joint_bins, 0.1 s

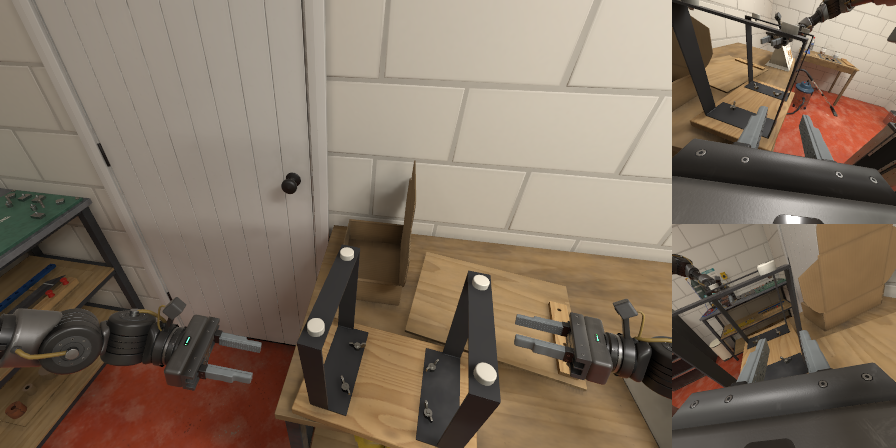R joints 74 57 -121 87 26 42 -101, 556 -259 200, 27 95 -16, 95 -29 -10, 44. L joints 73 67 -121 110 9 37 -128, 412 219 190, 9 -97 -21, -100 -9 0, 46. Torso joints 863. Base. Camera 136 15 723, 78 14 -60, 18 -98 0

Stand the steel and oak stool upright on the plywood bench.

109 113 143 100 139 146 134 101 117 113 131 110 137 141 125 106 128 128 128 128
